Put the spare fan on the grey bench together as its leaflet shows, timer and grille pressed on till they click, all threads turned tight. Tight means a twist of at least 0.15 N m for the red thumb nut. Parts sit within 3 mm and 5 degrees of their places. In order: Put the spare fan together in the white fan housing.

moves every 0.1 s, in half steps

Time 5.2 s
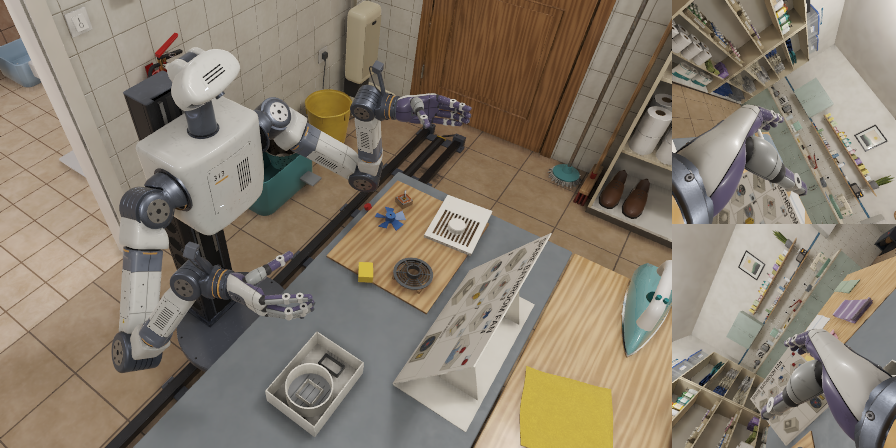C548 R480703401592487537537498407096t515488623i521606624m504606625r487607622l472604602e381779402 L564679501546485413412500453096t515512623i521394624m504394625r487393622l472396602e523768551

hold
R500494500 L500494500
R500482500e500482500 L500482500e500482500
R500464500e500464500 L500464500e500464500
R500448500e501450497 L500450500e502450499
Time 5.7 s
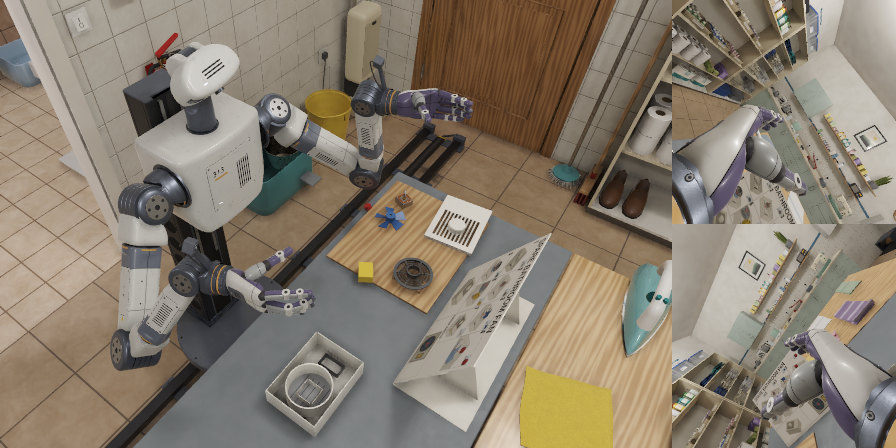C548 R480698401592487537537498407096t515488623i521606624m504606625r487607622l472604602e381776402 L564674501546485413412500453096t515512623i521394624m504394625r487393622l472396602e524764550

R498444501e503448494 L498444501e505446497
R500450500e503452496 L500450500e504450498
R500456500e500454500 L500454500e500454500
R500462500e496460505 L500462500e496462502
R500474500e493470508 L500474500e491474505
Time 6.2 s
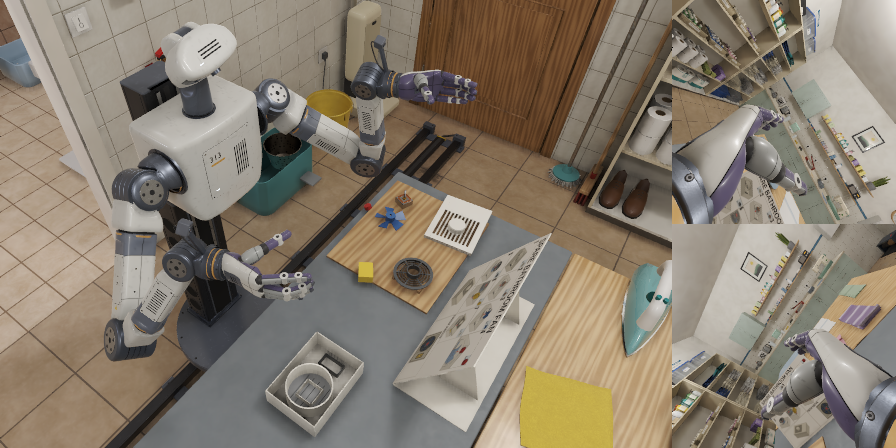C548 R480686401592487537537498407096t515488623i521606624m504606625r487607622l472604602e381764401 L564662501546485413412500453096t515512623i521394624m504394625r487393622l472396602e524751550

hold
hold
hold
hold
hold
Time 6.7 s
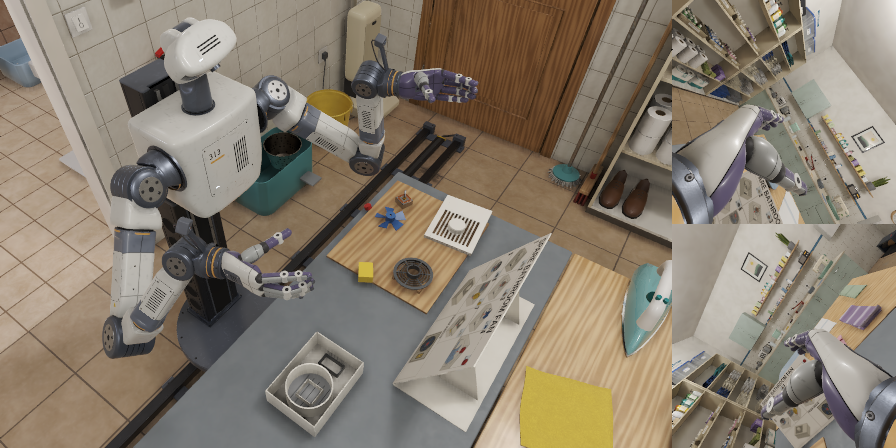C548 R480685400592487537537498407096t515488623i521606624m504606625r487607622l472604602e381762402 L564661501546485413412500453096t515512623i521394624m504394625r487393622l472396602e523750551

hold
B500494500
B500482500
B500467500
B500454500
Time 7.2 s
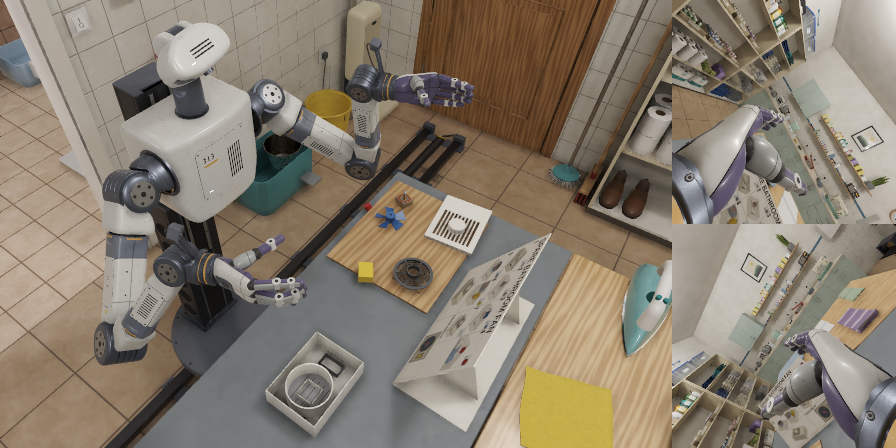C548 R475685394592488537537497407096t515488623i521606624m504606625r487607622l472604602e377762397 L559662494546484413412500453096t515512623i521394624m504394625r487393622l472396602e519750545

B500445500
B500439501
B500436501
B500438501
B500442500
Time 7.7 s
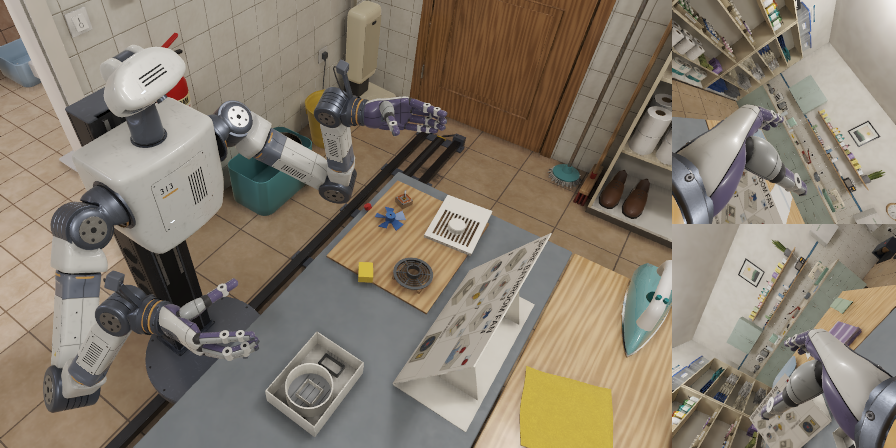C548 R456685367592487537537498407096t515488623i521606624m504606625r487607622l472604602e359762372 L540661468546485413412500453096t515512623i521394624m504394625r487393622l472396602e501750520

B500450500
B500462500
B500476500
B500490500
hold
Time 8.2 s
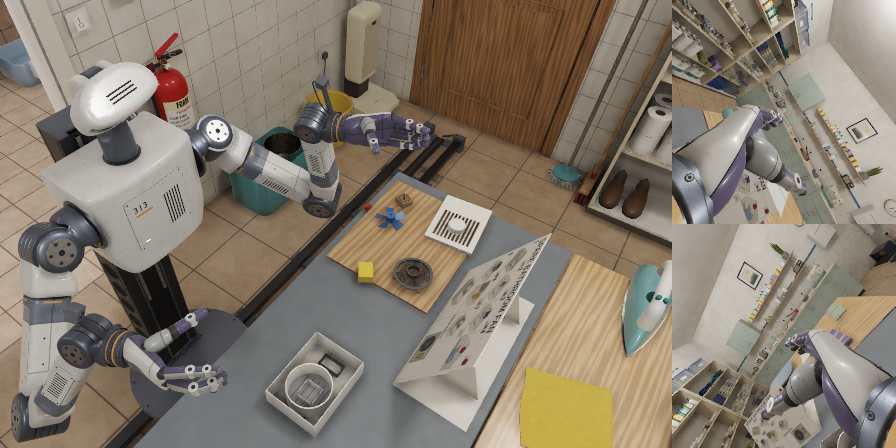C548 R447685355592487537537498407096t515488623i521606624m504606625r487607622l472604602e348762357 L531661455547485413412500453096t515512623i521394624m504394625r487393622l472396602e491750506

hold
hold
hold
hold
hold
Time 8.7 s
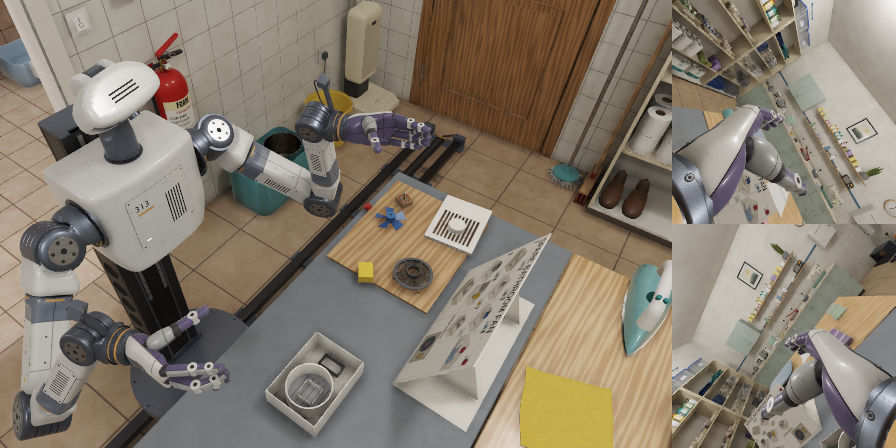C548 R447685356592487537537498407096t515488623i521606624m504606625r487607622l472604602e349762358 L532661456546485413412500453096t515512623i521394624m504394625r487393622l472396602e491750506

hold
hold
Lr500502500
Li501500500m501500500r500520501l501508504
Li502500500r501552487l503537506
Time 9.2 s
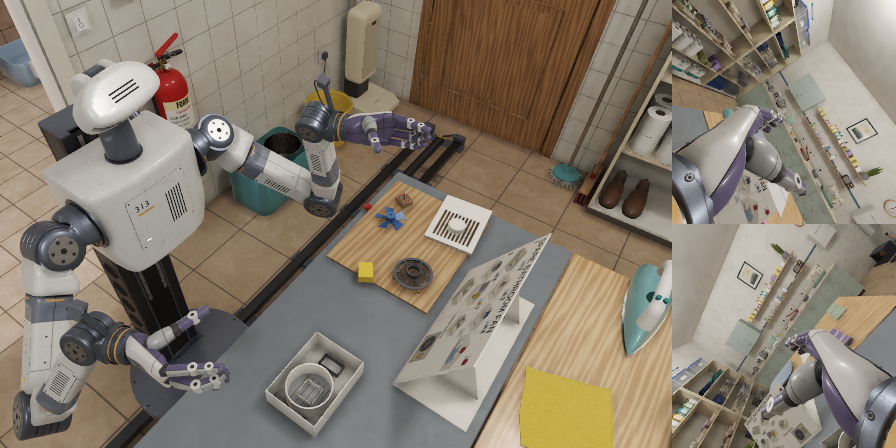C548 R448685356592487537537498407096t515488623i521606624m504606625r487607622l472604602e349762358 L532661456546485413412500453096t515512623i522395624m504394625r487405623l472400605e491750506

Lm502500500r502563458l507561486
Li502500500r502543447l506555457
Lr502515460l504527453
Lr501502486l501504471
Lr500500498l500499491
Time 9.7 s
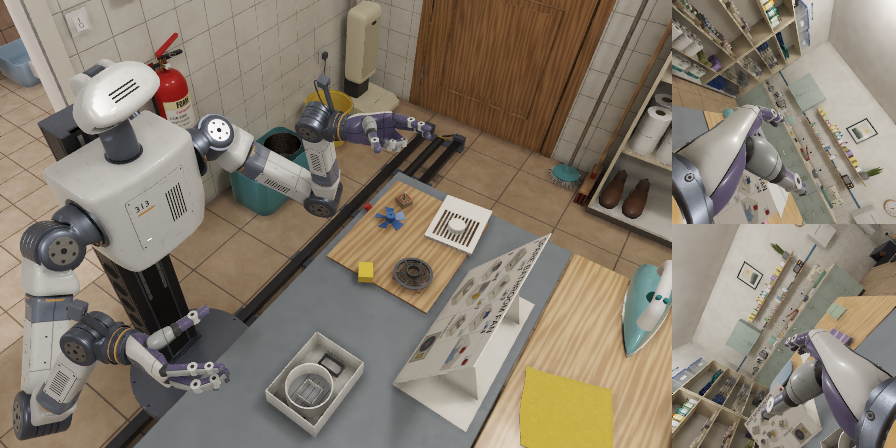C548 R448685356592487537537498407096t515488623i521606624m504606625r487607622l472604602e349762358 L532661456546485413412500453096t515512623i524395624m506394625r490460570l479461562e491750506

Lr500500497l501500497
L502502495503500501500
L502504483511502499500l500500499
L505508466522504500500e515478517
L508516451534508500500e522466525
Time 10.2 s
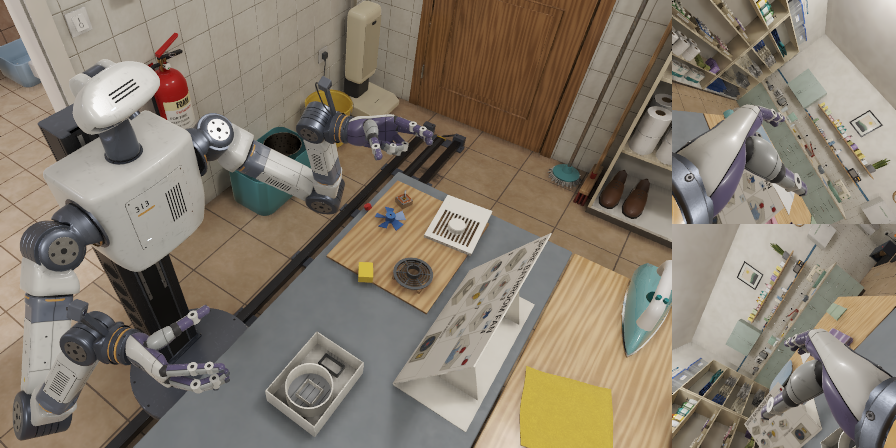C548 R448685356592487537537498407096t515488623i521606624m504606625r487607622l472604602e349762358 L532663452545494411411505455096t515512623i524395624m506394625r490460567l479461560e492748507

L515528443545508499500e525456535
L522544439556508500500e527448543
L532560445566506502500e528434549
L543576462573504507500e526428559
L556590487577500510500e521424566
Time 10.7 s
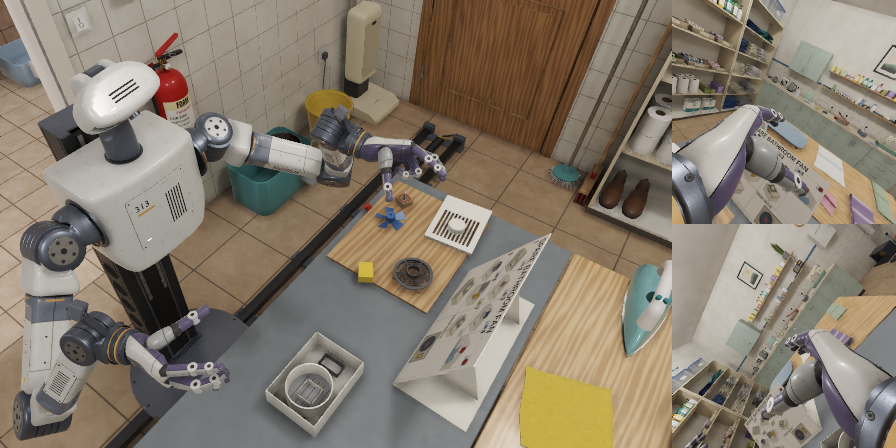C548 R448685356592487537537498407096t515488623i521606624m504606625r487607622l472604602e349762358 L540679439540542418408524468096t515512623i524395624m506394625r490460567l479461560e499734518

L566602518580496515500e515424571
L574608552580492519500e507424571
L577606584576488524500e499428572
L574602612568484528500e490434577
L565594633559482530500e484442574
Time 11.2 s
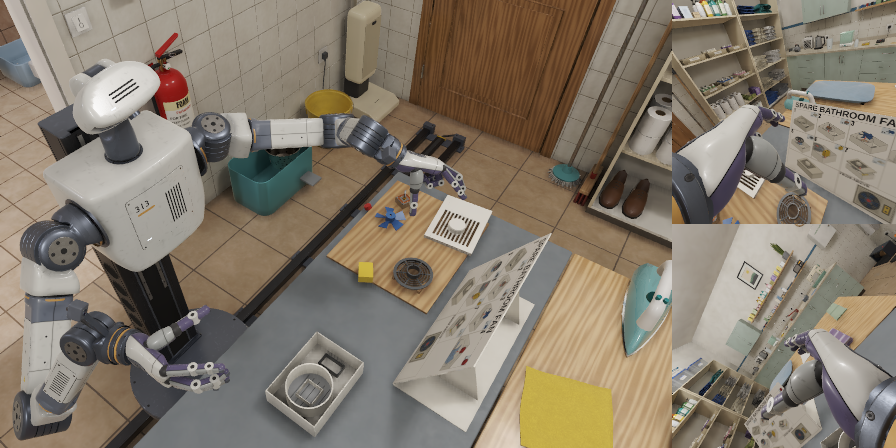C548 R448685356592487537537498407096t515488623i521606624m504606625r487607622l472604602e348762358 L558707459531588466406524475096t515512623i524395624m506394625r490460567l479461560e500716536

L553584646551480532500e480450569
L542572645542482532500e478458561
L528560632534484530500e478470552
L516546613525486526500e482476539
L509534590519488519500e484482531
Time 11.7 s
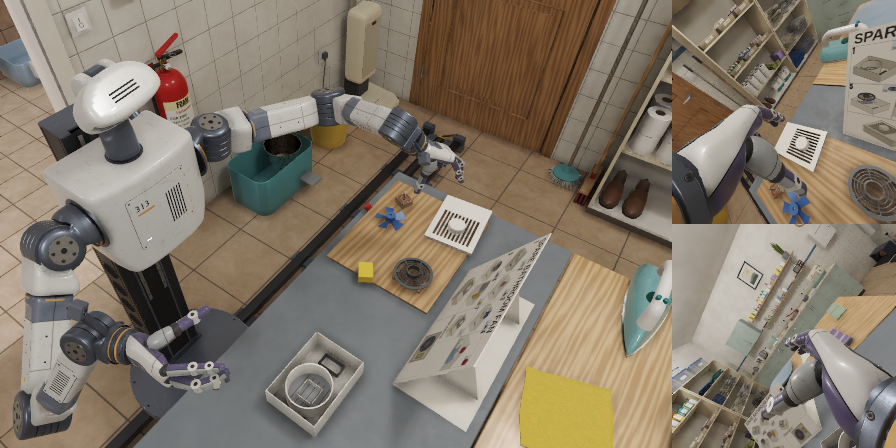C548 R448685356592487537537498407096t515488623i521606624m504606625r487607622l472604602e349762358 L565724494509600498406508467096t515512623i524395624m506394625r490460567l479461560e495707551

L503520562511490512500e490490519
L500510530505496506500e496494509
hold
hold
hold
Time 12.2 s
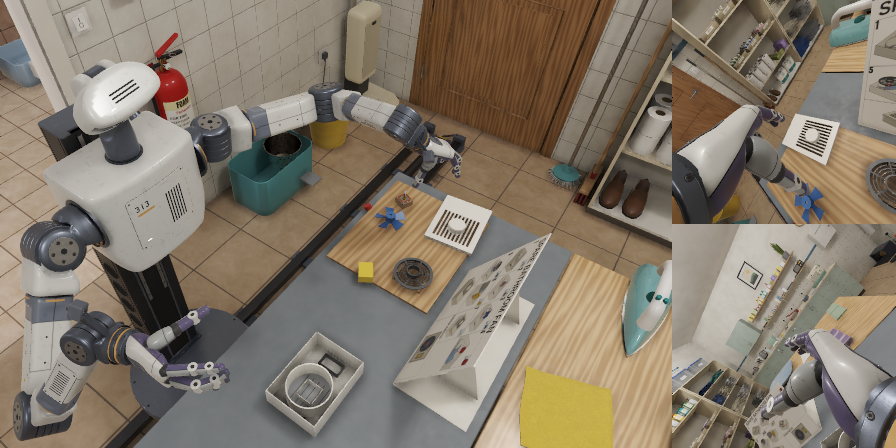C548 R448685356592487537537498407096t515488623i521606624m504606625r487607622l472604602e349762357 L565726499505600502407505465096t515512623i524395624m506394625r490460567l479461560e493705554

hold
R484500477 L490530532500494500500t500495501i500507501m500506500
R466500452 L478558566500490500500t500488501i500515501m500512500
R453498441 L471574587500486500500t500488501i500514501m500512500
R456498446 L469572588500488500500t500487500i500511500m500512500
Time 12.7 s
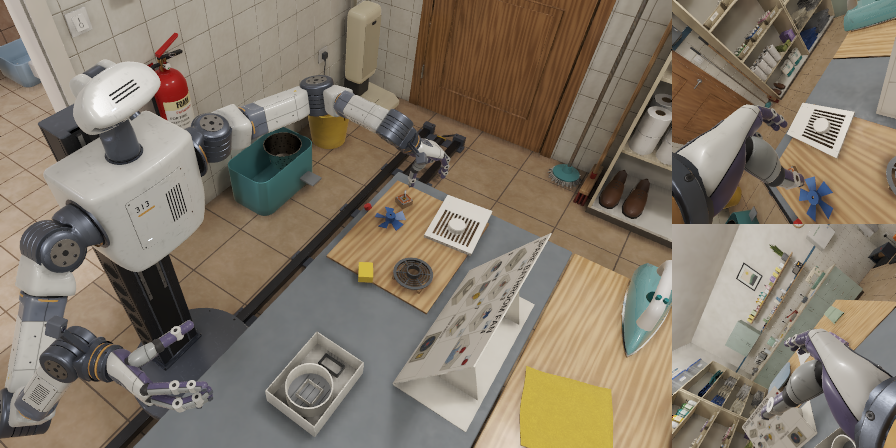C548 R441685347592487537537498407096t515488623i521606624m504606625r487607622l472604602e340760357 L561737512505600502409505458078t515501624i524409626m506406625r490460567l479461560e486706563

R473500465 L473576582500488500500t500488500i500511500m500512500
L475580578500488500500t500489500i500504500m500512500
L476580576500488500500t500494500i500504500m500505500
L475578574500490500500t500499500
L479562558500492500500t500491499i499507499m500504499r500500498l500500499
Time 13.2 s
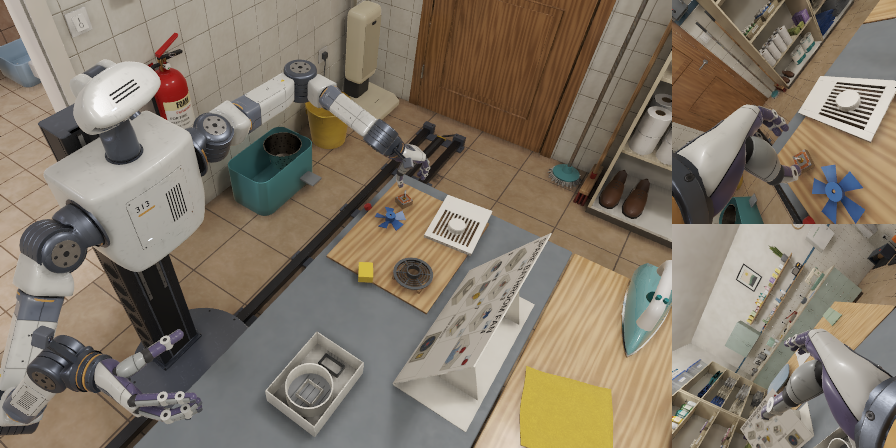C548 R439685344592487537537498407096t515488623i521606624m504606625r487607622l472604602e335758357 L555756532505600503414506450058t515489624i524417626m506416625r490460567l479461559e473703577

L485544541500494500500t500498500i500502500m500502500r500500499l500499500
R501500497 L493524522t500489499i500505499m500506499r500500499l500500499
L499510507t500503500i500498500m500499500r500500501l500500501
hold
hold
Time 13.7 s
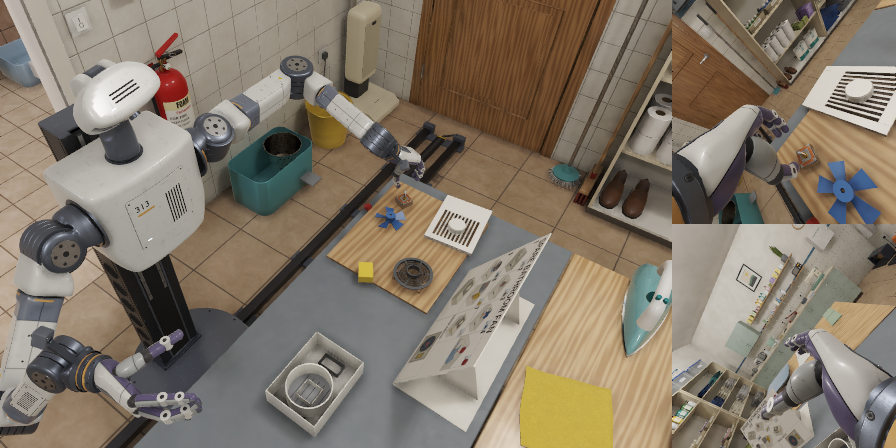C548 R439685344592487537537498407096t515488623i521606624m504606625r487607622l472604602e335758357 L553761536505600503415506448052t515486624i523419625m506419625r490460566l478461560e470702579

hold
hold
hold
L500536504499498503500
L501570506
L501578506
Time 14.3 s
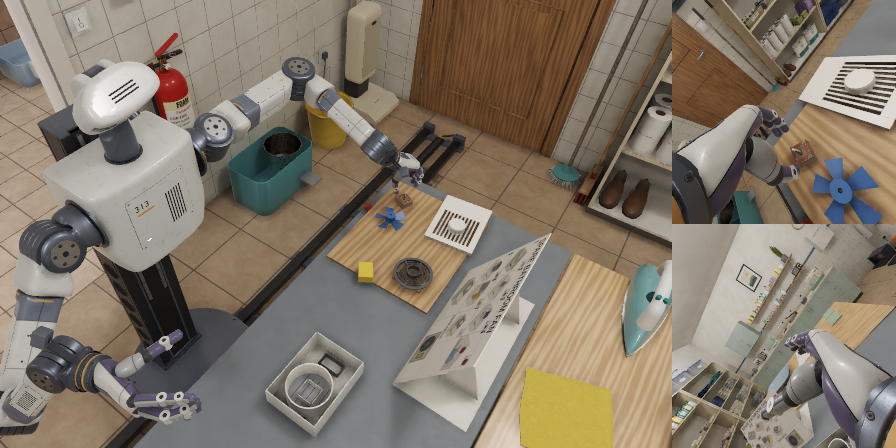C548 R439685344592487537537498407096t515488623i521606624m504606625r487607622l472604602e335758357 L553770536504600503415504447054t515487624i523419625m506418625r490460566l478461560e471703578

L502562504
L501554502
L503548501
L501534502
L502516499
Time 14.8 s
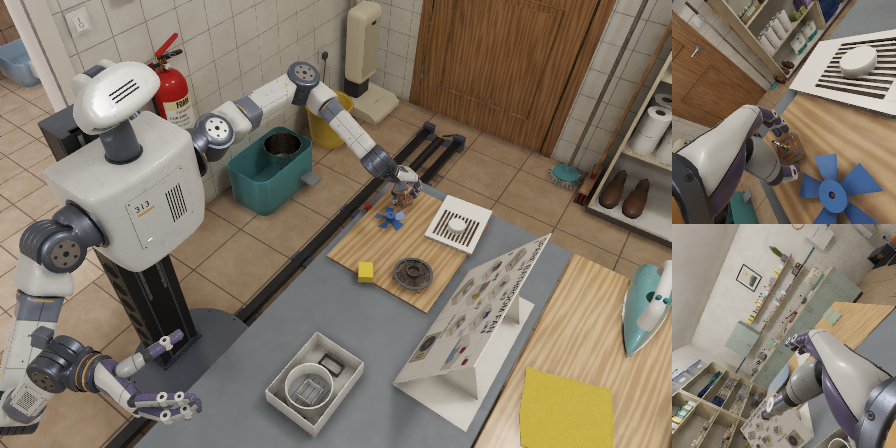C548 R439685344592487537537498407096t515488623i521606624m504606625r487607622l472604602e335758357 L554781537504600503415505447054t515487624i523419625m506418625r490460566l478461560e473705576

hold
hold
hold
Lt500494500i500505500m500504500
hold
Li500505500m500504500
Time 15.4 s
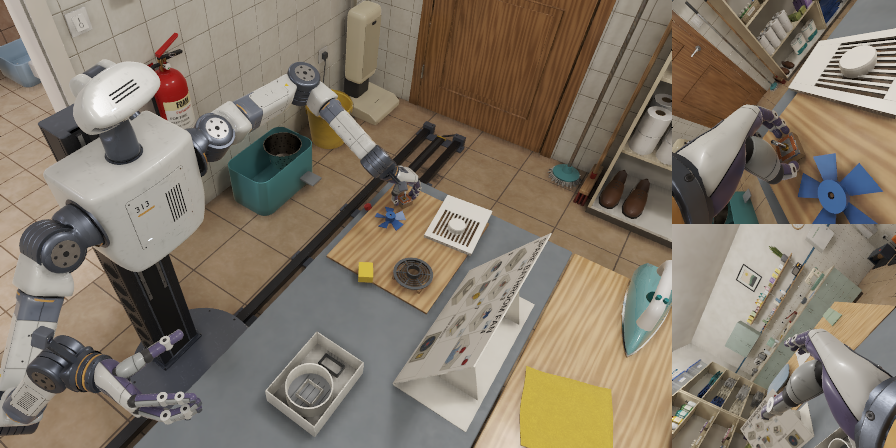C548 R439685344592487537537498407096t515488623i521606624m504606625r487607622l472604602e335758357 L554781537504600503415505447045t515483624i523423625m506422625r490460566l478461560e474705576

Lt500496500i500504500m500504500
Li500504500m500504500
L500502500t500497500i500504500m500504500
Lt500497500i500504500m500504500
Lt500501500i500499500m500504500
Lt499500500i501500500m500499500
Lt500492499i500504499m500502499r500500498l501500499
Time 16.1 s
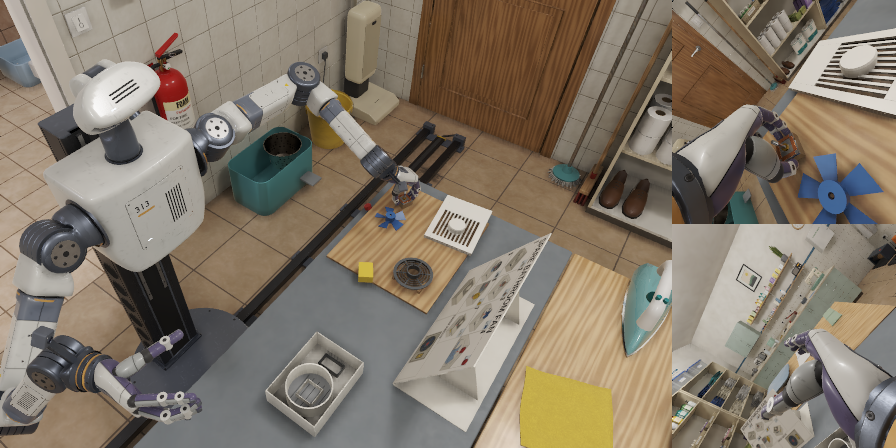C548 R439685344592487537537498407096t515488623i521606624m504606625r487607622l472604602e335758357 L554781537504600503415505447039t515481624i524427625m506427625r490460566l478461560e474705576

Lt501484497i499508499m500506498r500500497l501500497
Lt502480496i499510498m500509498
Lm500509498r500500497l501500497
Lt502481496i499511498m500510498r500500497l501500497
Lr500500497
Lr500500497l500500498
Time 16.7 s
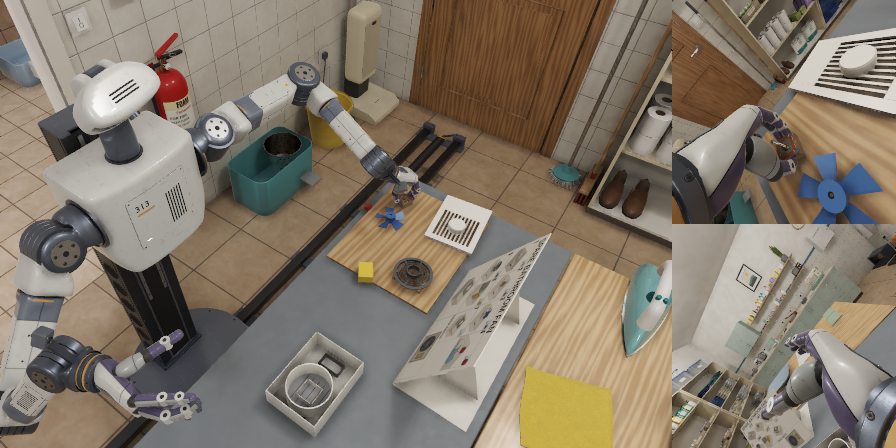C548 R439685344592487537537498407096t515488623i521606624m504606625r487607622l472604602e335758357 L554781537504600503415505447035t515478624i524428625m506428625r490460561l479461555e474705576

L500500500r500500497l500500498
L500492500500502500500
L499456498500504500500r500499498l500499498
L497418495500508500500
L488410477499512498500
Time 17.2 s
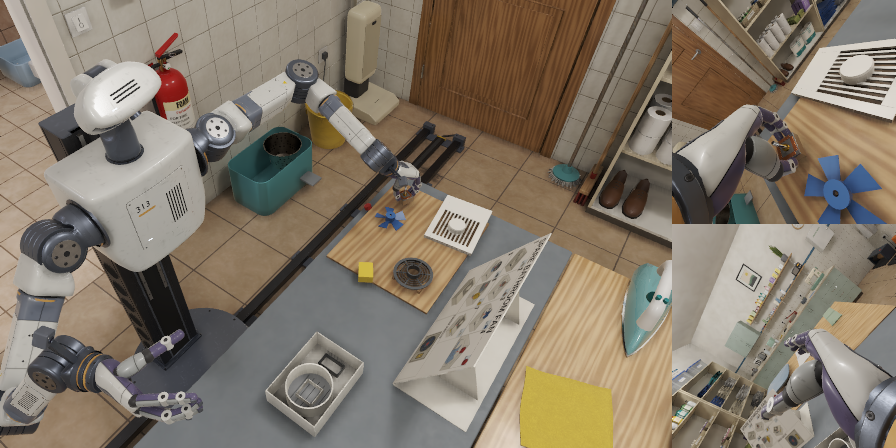C548 R439685344592487537537498407096t515488623i521606624m504606625r487607622l472604602e335758357 L554774536504600503414505450035t515478624i524429625m506428625r491460558l479460552e472703578

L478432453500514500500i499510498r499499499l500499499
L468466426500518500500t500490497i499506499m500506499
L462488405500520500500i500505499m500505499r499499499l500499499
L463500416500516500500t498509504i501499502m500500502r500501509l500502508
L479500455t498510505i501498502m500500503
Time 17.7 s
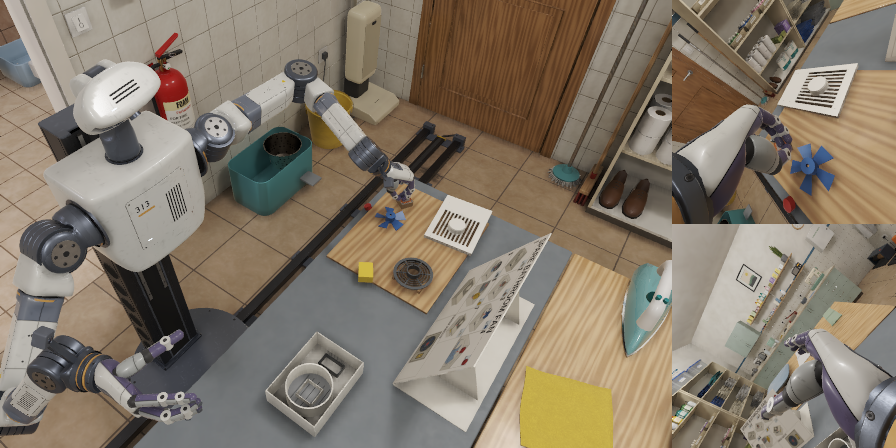C548 R439685344592487537537498407096t515488623i521606624m504606625r487607622l472604602e335758357 L546765519505600502407505463001t516458620i523442623m506441623r490459558l478460553e473704577

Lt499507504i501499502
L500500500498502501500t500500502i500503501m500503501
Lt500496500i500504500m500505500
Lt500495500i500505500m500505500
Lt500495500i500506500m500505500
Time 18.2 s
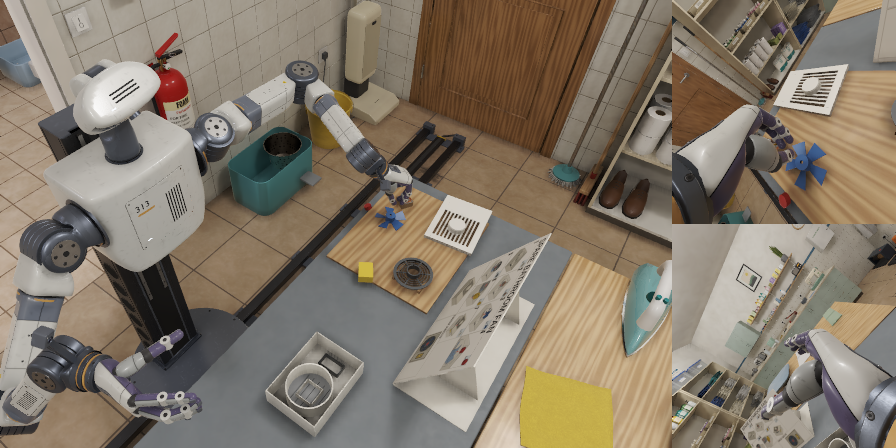C548 R439685344592487537537498407096t515488623i521606624m504606625r487607622l472604602e335758357 L545764517505600502407505464004t515462624i524443625m506444625r490460566l478461559e473704576

Lt500500501i500501500m501500500
L505498509t500517500i500484500m500483500
L509496522t500527500i500475500m500474500
L515494533i500476500m499477500
L514492536500498500500m500487500
